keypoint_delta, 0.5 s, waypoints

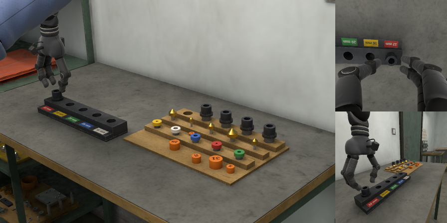R -414 649 1801, -4 100 7, -71 -7 70, 50, tips 0 -37 177, 15 35 178, -15 35 178. Camera 751, -2 39 92, 100 4 0

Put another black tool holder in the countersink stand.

R669492440496500502503501496t500500500i500501500m500501500
